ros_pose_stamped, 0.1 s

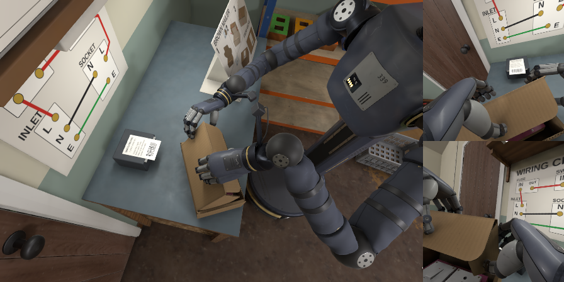R 604 -12 149, 43 69 -59, 79 4 62, 42, tips 14 18 124, 21 76 126, 4 76 125, -12 70 121, -28 72 109. L 580 104 191, 6 -31 -95, -100 -5 -4, 62, tips 16 -8 125, 21 -85 126, 4 -85 125, -13 -86 121, -27 -88 109. Base. Camera 669 313 751, -15 -44 -89, -97 22 5
right_pose: {position: {x: 0.6039, y: -0.0116, z: 0.1493}, orientation: {x: -0.525, y: -0.720, z: -0.453, w: 0.034}}
right_gripper: {position: 0.0425}
right_thumb: {thumb_x: 0.0140, thumb_y: 0.0185, thumb_z: 0.1243}
right_index: {index_x: 0.0213, index_y: 0.0762, index_z: 0.1256}
right_middle: {middle_x: 0.0043, middle_y: 0.0756, middle_z: 0.1248}
right_ring: {ring_x: -0.0123, ring_y: 0.0698, ring_z: 0.1213}
right_little: {little_x: -0.0277, little_y: 0.0719, little_z: 0.1092}
left_pose: {position: {x: 0.5798, y: 0.1044, z: 0.1914}, orientation: {x: 0.715, y: -0.681, z: 0.128, w: 0.093}}
left_gripper: {position: 0.0619}
left_thumb: {thumb_x: 0.0157, thumb_y: -0.0080, thumb_z: 0.1247}
left_index: {index_x: 0.0215, index_y: -0.0846, index_z: 0.1259}
left_middle: {middle_x: 0.0038, middle_y: -0.0850, middle_z: 0.1255}
left_ring: {ring_x: -0.0127, ring_y: -0.0856, ring_z: 0.1212}
left_little: {little_x: -0.0272, little_y: -0.0876, little_z: 0.1091}
base: {forward: 0.0000, left: 0.0000, turn_left: 0.000}

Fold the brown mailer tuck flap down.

right_pose: {position: {x: 0.6045, y: -0.0113, z: 0.1494}, orientation: {x: -0.525, y: -0.719, z: -0.454, w: 0.035}}
right_gripper: {position: 0.0402}
right_thumb: {thumb_x: 0.0151, thumb_y: 0.0204, thumb_z: 0.1246}
right_index: {index_x: 0.0212, index_y: 0.0745, index_z: 0.1254}
right_middle: {middle_x: 0.0043, middle_y: 0.0747, middle_z: 0.1247}
right_ring: {ring_x: -0.0124, ring_y: 0.0705, ring_z: 0.1214}
right_little: {little_x: -0.0276, little_y: 0.0725, little_z: 0.1092}
left_pose: {position: {x: 0.5841, y: 0.1045, z: 0.1840}, orientation: {x: 0.718, y: -0.679, z: 0.111, w: 0.109}}
left_gripper: {position: 0.0607}
left_thumb: {thumb_x: 0.0148, thumb_y: -0.0095, thumb_z: 0.1242}
left_index: {index_x: 0.0214, index_y: -0.0840, index_z: 0.1259}
left_middle: {middle_x: 0.0039, middle_y: -0.0848, middle_z: 0.1255}
left_ring: {ring_x: -0.0127, ring_y: -0.0852, ring_z: 0.1216}
base: {forward: 0.0002, left: 0.0000, turn_left: 0.000}
